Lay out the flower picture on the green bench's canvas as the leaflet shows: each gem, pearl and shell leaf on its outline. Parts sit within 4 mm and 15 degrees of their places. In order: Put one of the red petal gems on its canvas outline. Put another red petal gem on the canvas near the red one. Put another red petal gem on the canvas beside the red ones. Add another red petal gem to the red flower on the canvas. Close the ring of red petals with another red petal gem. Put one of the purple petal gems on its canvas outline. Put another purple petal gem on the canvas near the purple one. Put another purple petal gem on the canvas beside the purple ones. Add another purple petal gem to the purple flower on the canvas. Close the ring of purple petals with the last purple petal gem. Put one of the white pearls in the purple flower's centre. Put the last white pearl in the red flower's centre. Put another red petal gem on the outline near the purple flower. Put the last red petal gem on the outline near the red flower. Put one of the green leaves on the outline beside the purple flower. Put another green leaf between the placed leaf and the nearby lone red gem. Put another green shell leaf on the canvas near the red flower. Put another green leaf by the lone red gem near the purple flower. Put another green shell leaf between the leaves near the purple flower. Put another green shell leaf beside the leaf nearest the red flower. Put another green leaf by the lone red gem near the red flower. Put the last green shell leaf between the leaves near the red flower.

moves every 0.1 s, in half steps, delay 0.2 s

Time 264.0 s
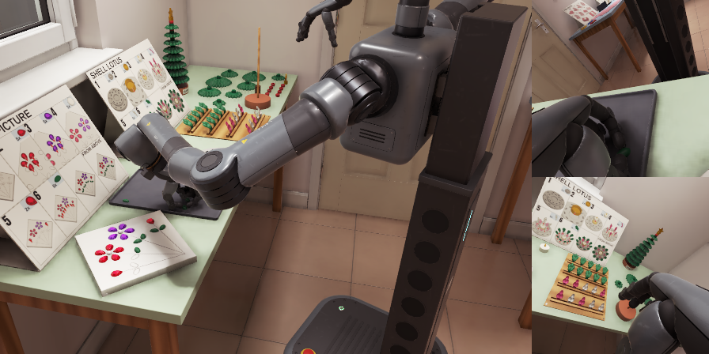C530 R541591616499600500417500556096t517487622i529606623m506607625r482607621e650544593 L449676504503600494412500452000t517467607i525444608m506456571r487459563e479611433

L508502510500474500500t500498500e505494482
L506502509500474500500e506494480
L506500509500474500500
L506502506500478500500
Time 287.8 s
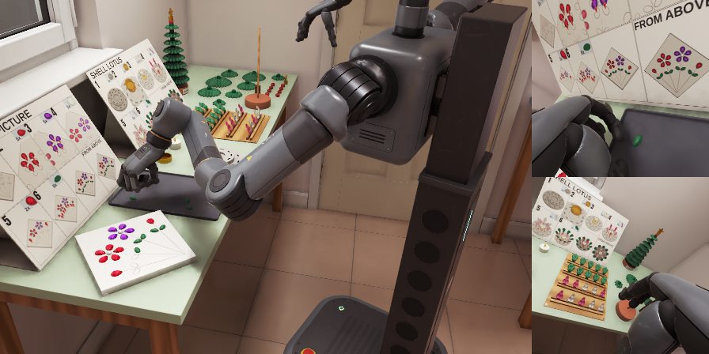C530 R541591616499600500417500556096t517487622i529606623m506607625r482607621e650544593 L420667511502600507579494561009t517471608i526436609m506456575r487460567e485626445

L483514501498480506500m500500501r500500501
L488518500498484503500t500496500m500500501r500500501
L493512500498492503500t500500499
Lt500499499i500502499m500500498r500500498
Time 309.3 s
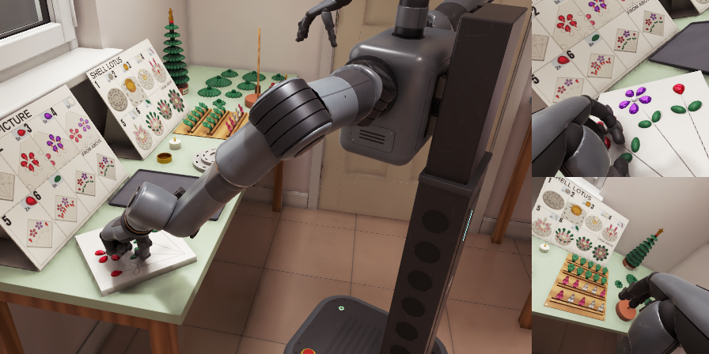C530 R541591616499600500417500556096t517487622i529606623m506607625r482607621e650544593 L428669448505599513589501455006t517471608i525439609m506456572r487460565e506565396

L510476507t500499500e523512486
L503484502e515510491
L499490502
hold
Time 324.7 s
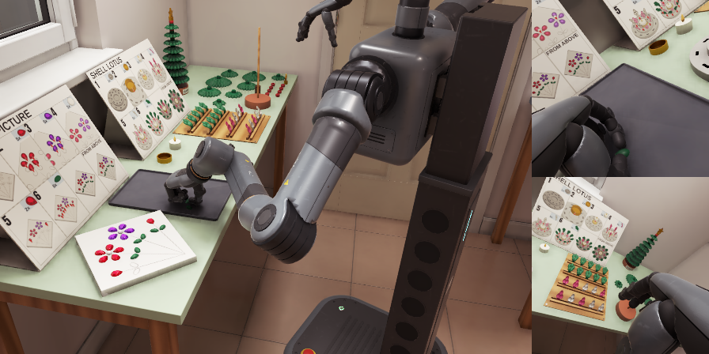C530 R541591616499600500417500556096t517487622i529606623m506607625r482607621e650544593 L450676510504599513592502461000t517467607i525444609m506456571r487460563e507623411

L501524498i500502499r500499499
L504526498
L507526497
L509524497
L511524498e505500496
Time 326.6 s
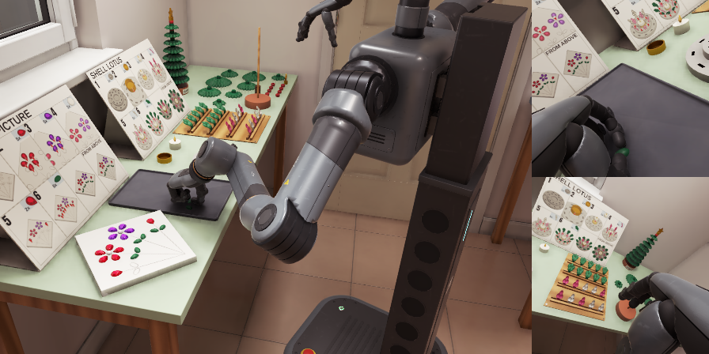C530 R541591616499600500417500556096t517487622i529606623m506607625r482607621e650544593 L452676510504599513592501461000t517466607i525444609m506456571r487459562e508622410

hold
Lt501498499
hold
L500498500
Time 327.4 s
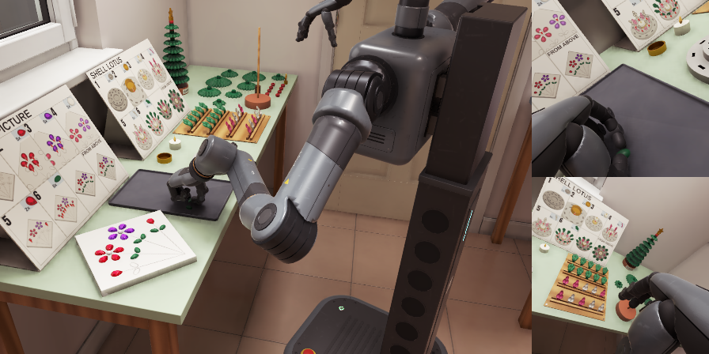C530 R541591616499600500417500556096t517487622i529606623m506607625r482607621e650544593 L452674509504599513592501461000t518467608i525445609m506456571r487459562e508622410

L500492500
L500492500
L500494500
hold
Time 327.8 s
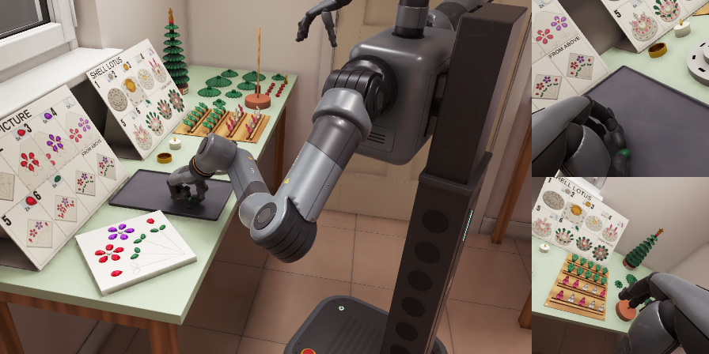C530 R541591616499600500417500556096t517487622i529606623m506607625r482607621e650544593 L452673509504599513592501461000t517467608i525445609m506456571r487459562e507621409

L500498500
hold
hold
hold
L499500497
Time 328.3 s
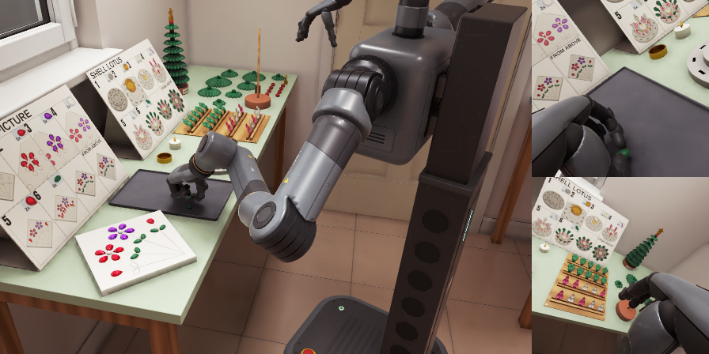C530 R541591616499600500417500556096t517487622i529606623m506607625r482607621e650544593 L452672509504599513592501461000t517467608i525445609m506456571r487459562e507621409

L499498494
L498496489500498500500
L496494483
L493492474500496500500
L491492466500494500500
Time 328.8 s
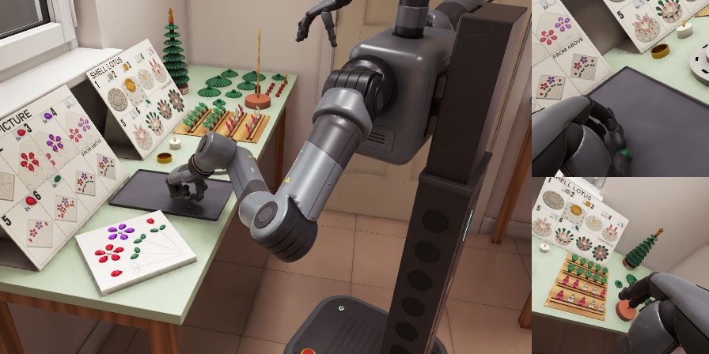C530 R541591616499600500417500556096t517487622i529606623m506607625r482607621e650544593 L451671508504599513592501462000t517467608i525445609m506456571r487459562e508620408

L489492457500492500500
L488492449500490500500
L486492444500488500500e520468470
L485494443500488500500
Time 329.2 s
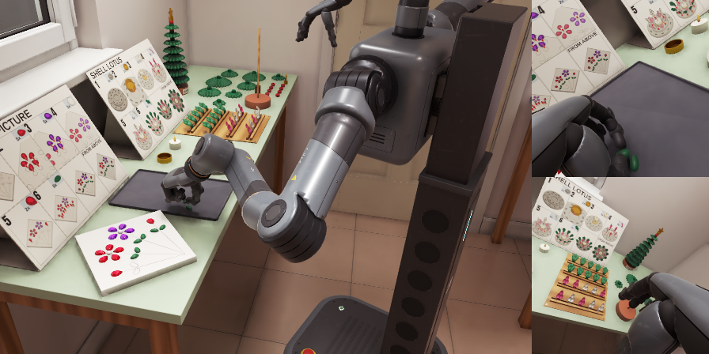C530 R541591616499600500417500556096t517487622i529606623m506607625r482607621e650544593 L449670500503599514594501466000t517467608i525445609m506456571r487459562e510616404

L483496441500488500500
L484498440500490500500
L486498441498490499500
L486500441497488501500
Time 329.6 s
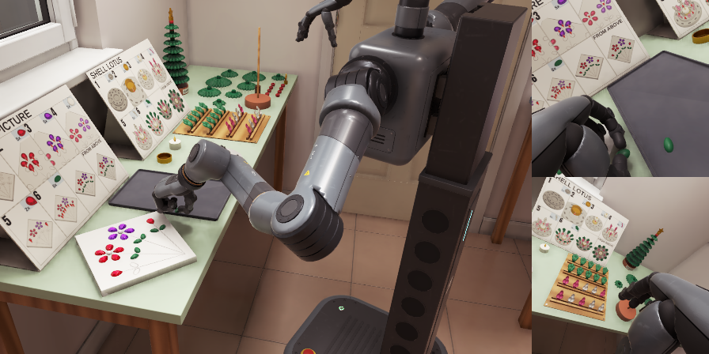C530 R541591616499600500417500556096t517487622i529606623m506607625r482607621e650544593 L446668487502599514597501475000t517467608i525445609m506456571r487459562e516610398

L483500441499488502500
L484502440500488500500
L484500440500488500500e524478485
L484500440500488500500
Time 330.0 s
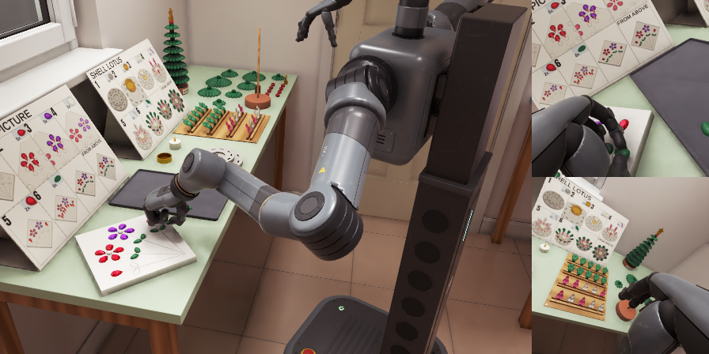C530 R541591616499600500417500556096t517487622i529606623m506607625r482607621e650544593 L443668474501599514598502483000t517467608i525445609m506456571r487459562e522606393

L483500441500490500500
L484502440500490500500
L484500440497488501500
L486500441497488501500
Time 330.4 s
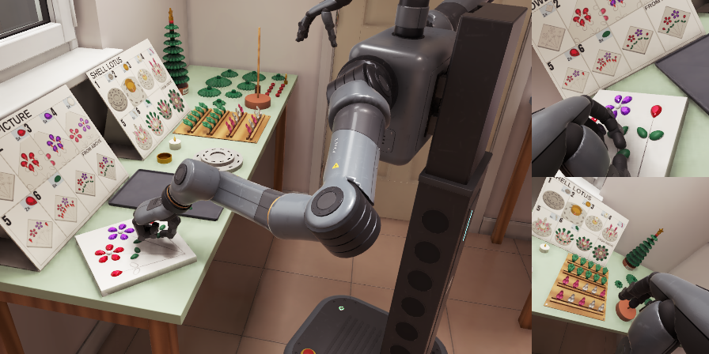C530 R541591616499600500417500556096t517487622i529606623m506607625r482607621e650544593 L439668460500599514600501491000t517467608i525445609m506456571r487459562e528602390

L485500443500488500500
L485500443500488500500e514484493
L485500445500490500500e512484493
L487500451500492500500
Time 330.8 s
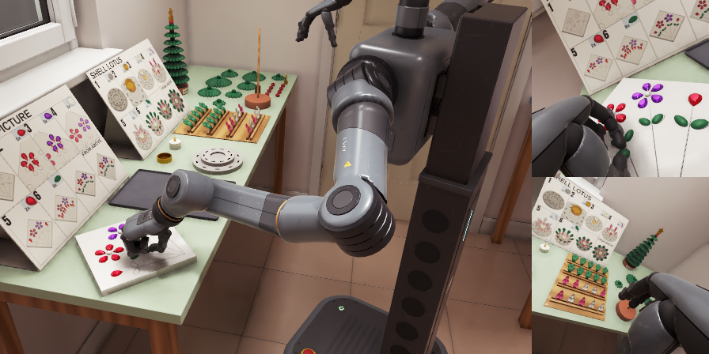C530 R541591616499600500417500556096t517487622i529606623m506607625r482607621e650544593 L436668448499599514600501500000t517467608i525445609m506456571r487459562e532600389

L488500459500492500500
L492500471499494502500
L496500481499496502500
L498500489
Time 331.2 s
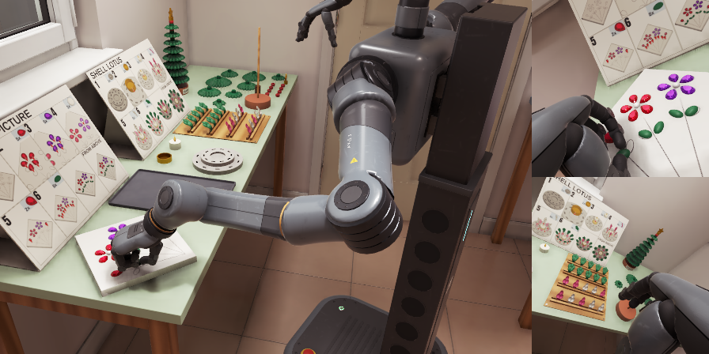C530 R541591616499600500417500556096t517487622i529606623m506607625r482607621e650544593 L433668438498599514600501506000t517467608i525445609m506456571r487459562e535598388

L498500496
hold
hold
hold
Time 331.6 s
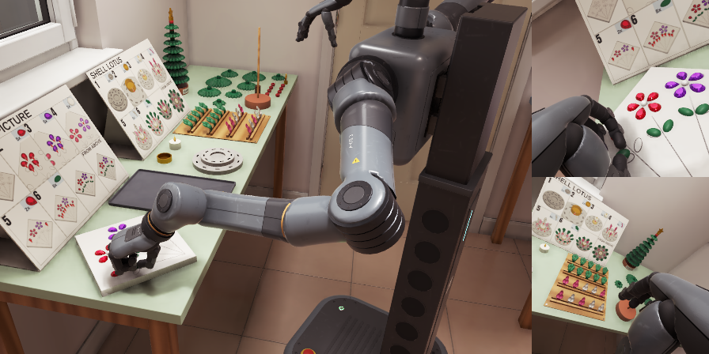C530 R541591616499600500417500556096t517487622i529606623m506607625r482607621e650544593 L433668435497599514600502507000t517467608i525445609m506456571r487459562e535598388

L500504500501502498500
L500506500501506498500
L497510501500508500500
L497512501500508500500
L497512501500508500500
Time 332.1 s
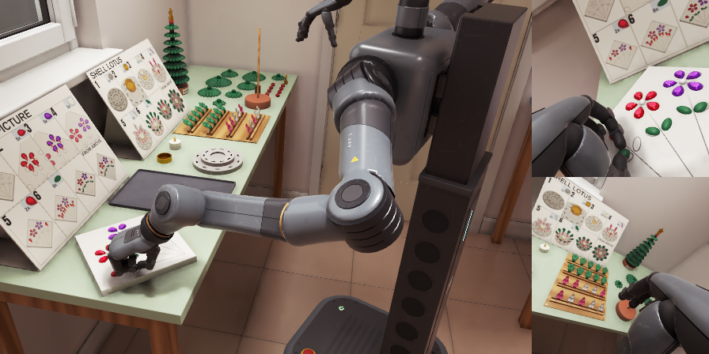C530 R541591616499600500417500556096t517487622i529606623m506607625r482607621e650544593 L433669436498599514600501504000t517467608i525445609m506456571r487459562e535597388

L498510499
L500506500
L500504500
hold
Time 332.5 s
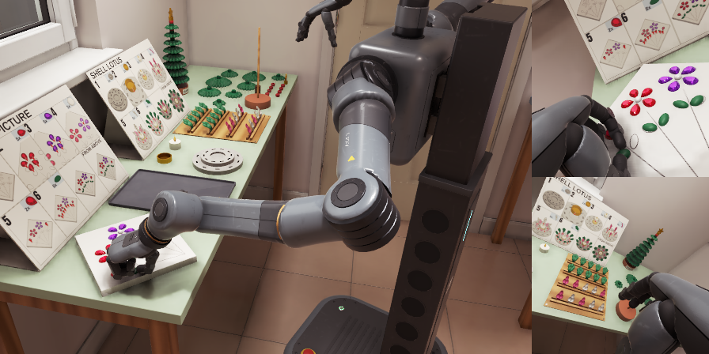C530 R541591616499600500417500556096t517487622i529606623m506607625r482607621e650544593 L432672436499599514600501500000t517467607i525445609m506456571r487459562e533597388

hold
hold
hold
hold
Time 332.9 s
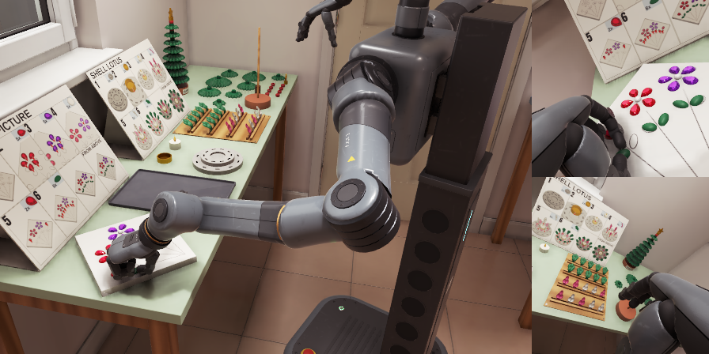C530 R541591616499600500417500556096t517487622i529606623m506607625r482607621e650544593 L432672436499599514600501500000t517467607i525445609m506456571r487459562e533597388

hold
hold
hold
Lt500499500i500501500
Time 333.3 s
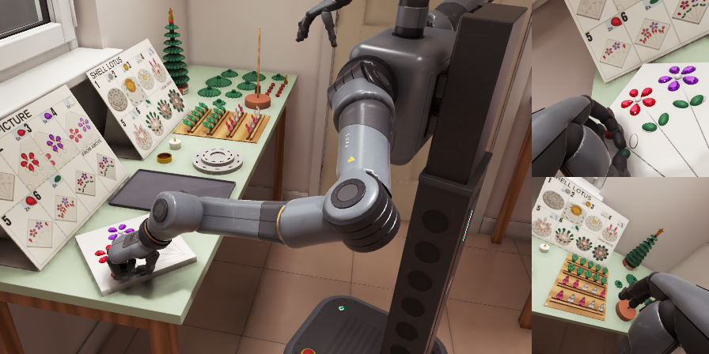C530 R541591616499600500417500556096t517487622i529606623m506607625r482607621e650544593 L432672436499599514600501500000t517467607i525445609m506456571r487459562e533597388

Lt500501500i500499500
hold
Lt500502500i500498500
Lt500503500i500495500m500500501r500500502
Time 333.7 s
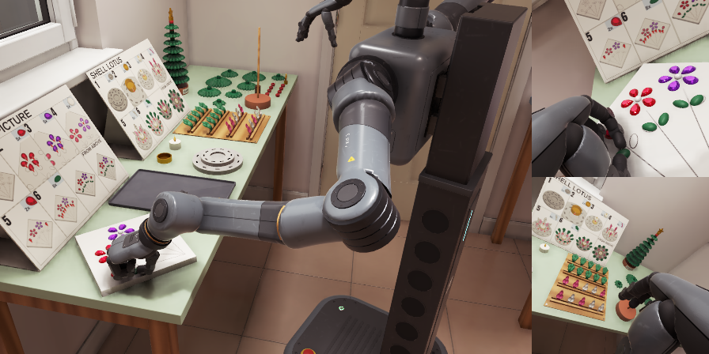C530 R541591616499600500417500556096t517487622i529606623m506607625r482607621e650544593 L432672436499599514600501500000t517467607i525444609m506456571r487459562e533597388

Lt500502500m500500502
hold
hold
L500498500i500499500
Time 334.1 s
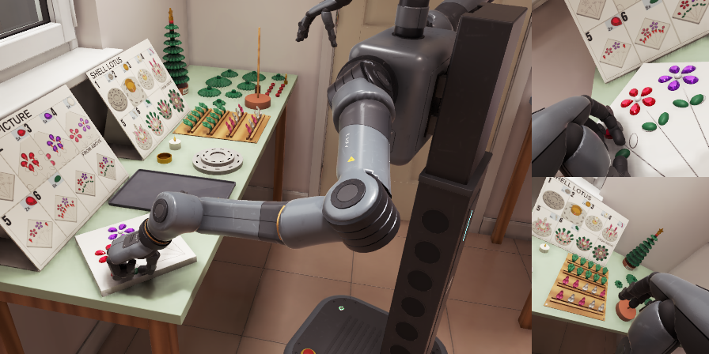C530 R541591616499600500417500556096t517487622i529606623m506607625r482607621e650544593 L432672436499599514600501500005t517469607i525440609m506456572r487459564e533597388

L500492500
L500486500t500499500m500500501r500501501
L502480501500502500500r500501502
L503470509500516500500m500500502
L506462520498534499500e489448491
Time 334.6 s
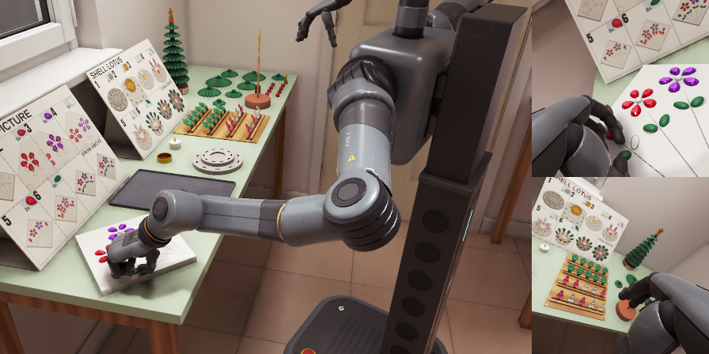C530 R541591616499600500417500556096t517487622i529606623m506607625r482607621e650544593 L432670435499599514600501500005t517469607i525438609m506456573r487459564e534596388

L510470535498550499500r500500501e481460497
L513486549498560499500e478478500
L510496540499546502500e479490503
L504500517500522500500e490494501
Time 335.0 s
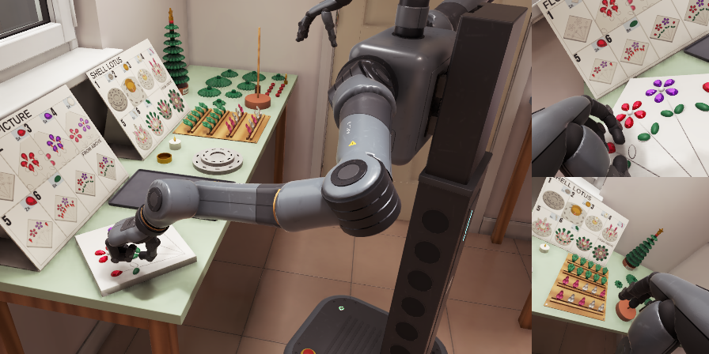C530 R541591616499600500417500556096t517487622i529606623m506607625r482607621e650544593 L434664440502599513598501478004t517468607i525438609m506456575r487460566e532588386

L502500501
L501500498500500500500
hold
hold
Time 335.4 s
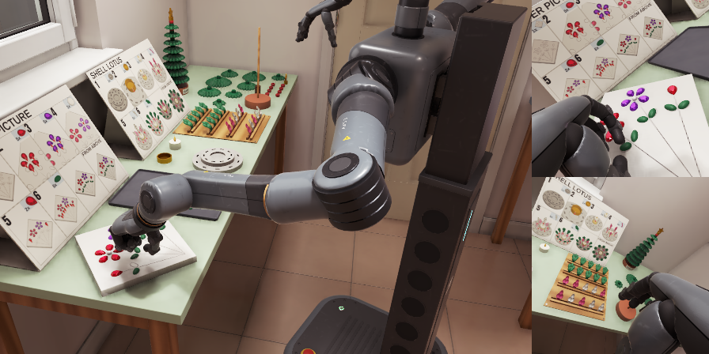C530 R541591616499600500417500556096t517487622i529606623m506607625r482607621e650544593 L435663445505599512591501458004t517468607i525438609m506456575r487460567e529587387

L508500529500528500500t500501500i500499499e483500504
L516500556500556500500t500502500e461490508
L519498567499568502500i500499500e446482513
L519498567499570502500e444490516
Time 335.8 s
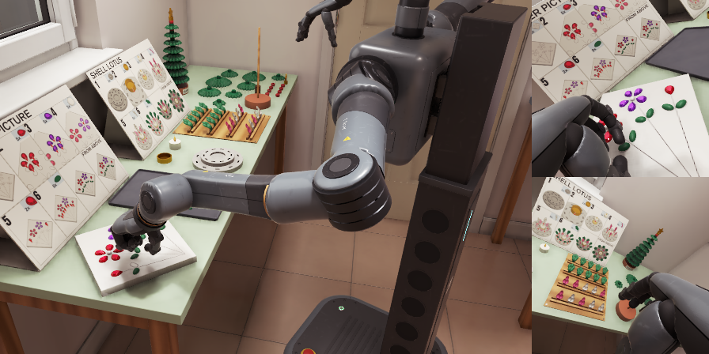C530 R541591616499600500417500556096t517487622i529606623m506607625r482607621e650544593 L436664447505599511587501451005t517469607i525438609m506456575r487460567e528587387

L520498565499570502500
L521498566499570502500
L520498565500568500500
L520498565500568500500
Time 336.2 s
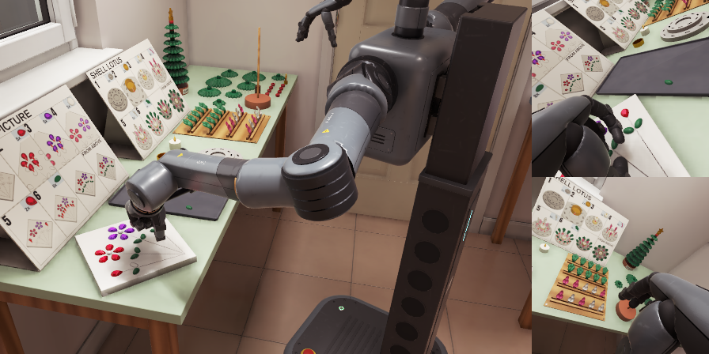C530 R541591616499600500417500556096t517487622i529606623m506607625r482607621e650544593 L440663461509599506552501415007t517470607i525437609m506456575r487460567e516586390

L520498565499568502500
L520498565499568502500
L520498565502568501500
L520502565502568501500
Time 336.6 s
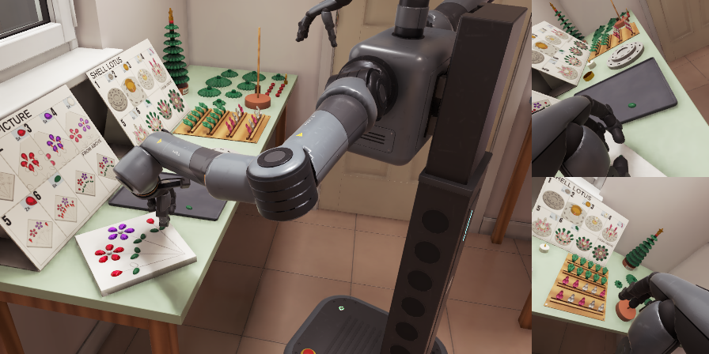C530 R541591616499600500417500556096t517487622i529606623m506607625r482607621e650544593 L444664475510600501504500400007t517470607i525437609m506456575r487460567e503591397

L518510564501566503500
L518516564501566503500
L518518561501568503500
L516518556501566503500
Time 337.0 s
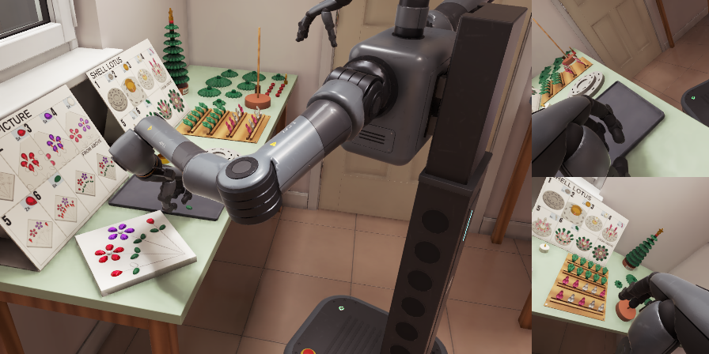C530 R541591616499600500417499556096t517487622i529606623m506607625r482607621e650544593 L448665489508600496454500411007t517470607i525437609m506456575r487460567e491602410

L514520545502556501500e465518565
L511518531502542501500e473506549
L505510515500522500500e485502526
hold
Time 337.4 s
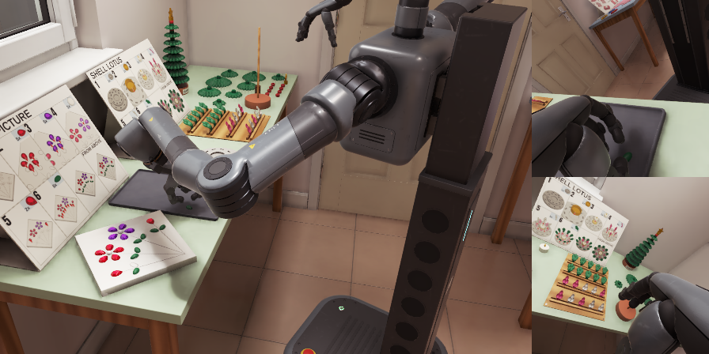C530 R541591616499600500417500556096t517487622i529606623m506607625r482607621e650544593 L451669501504600494418500443007t517470607i525437609m506456575r487460567e482609426

L500500500500500500500
hold
L500502500
L500514500
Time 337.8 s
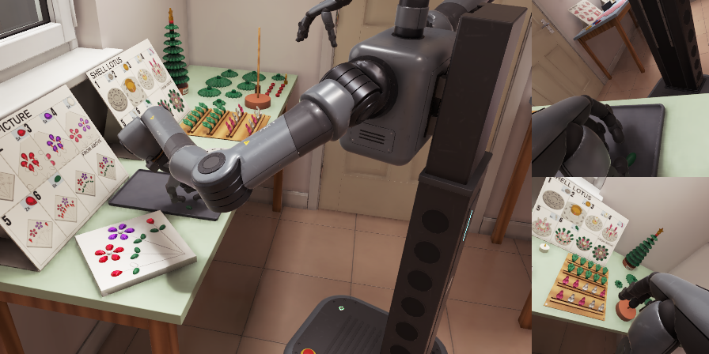C530 R541591616499600500417500556096t517487622i529606623m506607625r482607621e650544593 L452670503504600494413500451007t517470607i525437609m506456575r487460567e480609429

L500524500
L500524500
L500520500
L500514500
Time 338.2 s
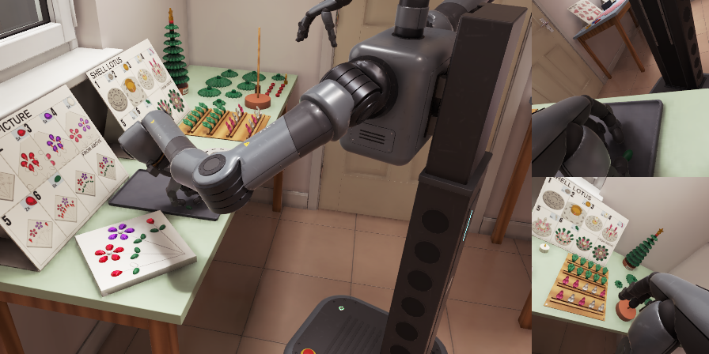C530 R541591616499600500417500556096t517487622i529606623m506607625r482607621e650544593 L452674503504600494413500451007t517470607i525437609m506456575r487460567e480611430

L500508500
hold
Lt500500501
hold
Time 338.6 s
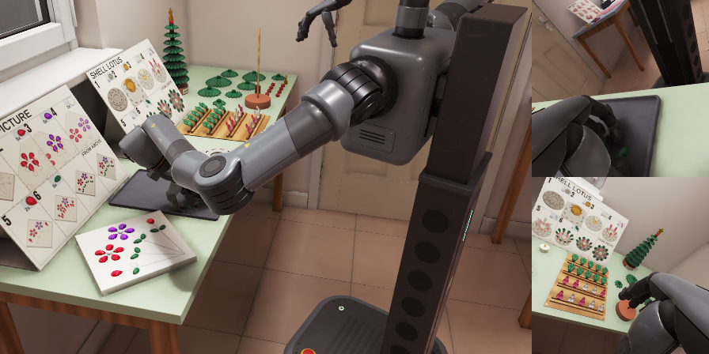C530 R541591616499600500417500556096t517487622i529606623m506607625r482607621e650544593 L452676503503600494413500451007t517470607i525437609m506456575r487460567e481612430

hold
Lt500496501i499505500
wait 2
Lt500497500i500505500
Li500505500
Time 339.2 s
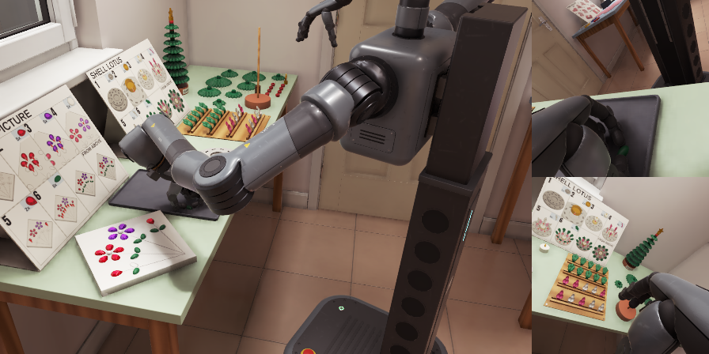C530 R541591616499600500417500556096t517487622i529606623m506607625r482607621e650544593 L452676503503600494413500451002t517467607i525442609m506456575r487460567e481612430

Lt500502500i500501500
Lt500501499m500500499r500500499
Li500500499m500500498r500500498
L500502500500496500500m500500497r500500497
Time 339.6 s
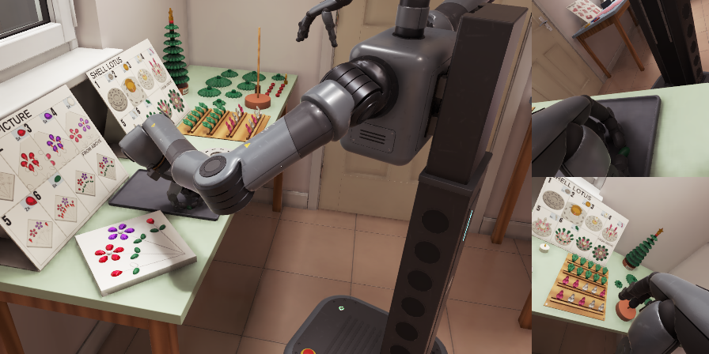C530 R541591616499600500417500556096t517487622i529606623m506607625r482607621e650544593 L452676503503600494413500451001t517468607i525444609m506456575r487460567e481612430

L500500500500488500500t500499501i500501500
L500500500500480500500
L500500500500474500500t500499500i500501500m500500499
L501500503500472500500t500499500i500501500
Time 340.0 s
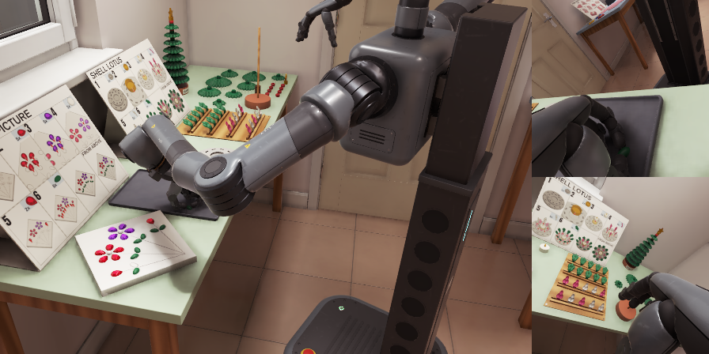C530 R541591616499600500417500556096t517487622i529606623m506607625r482607621e650544593 L452676503504600494416500446001t517467607i525444608m506456572r487460564e481612429

L501502503500472500500
L498502503500472500500
L498500503500474500500i500501500
L499500502502474501500
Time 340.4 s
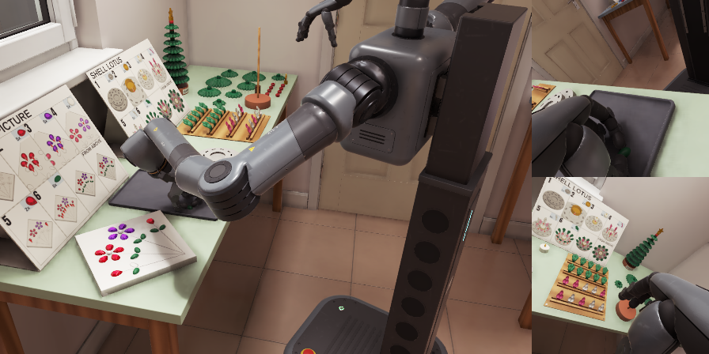C530 R541591616499600500417500556096t517487622i529606623m506607625r482607621e650544593 L452676504505600494429499430000t517467607i525444609m506456571r487460564e483612425

L499502502502472501500t501498500
L499502502500472500500
L501502503501472498500i500502499
L501502503501472498500
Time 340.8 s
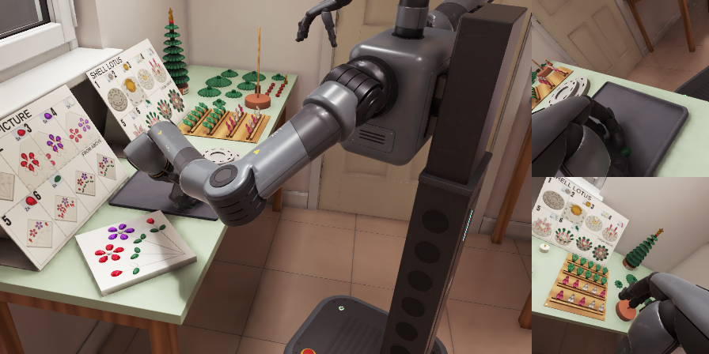C530 R541591616499600500417500556096t517487622i529606623m506607625r482607621e650544593 L451676504505600496444499417000t517467607i525445609m506456571r487460564e486611421

L501502503500472500500
L501502503500472500500
L501502503500474500500
L501502503500474500500
